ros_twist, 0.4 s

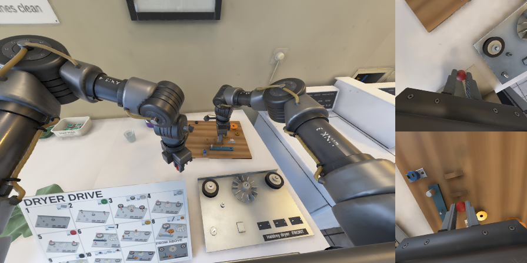R 651 -181 46, 0 0 -100, 99 -12 0, 21. L 411 41 165, -1 0 -100, -78 -63 1, 21. Base. Camera 133 -5 613, 72 -7 -69, -9 -100 0

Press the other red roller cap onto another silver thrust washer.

right_twist: {linear: {x: -0.192, y: -0.144, z: 0.092}, angular: {x: 0.00, y: 0.00, z: 0.00}}
right_gripper: {position: 0.011}
left_twist: {linear: {x: -0.070, y: -0.228, z: -0.063}, angular: {x: 0.00, y: 0.00, z: 0.00}}
left_gripper: {position: 0.011}
cmd_vel: {linear: {x: 0.000, y: 0.000}, angular: {z: 0.000}}
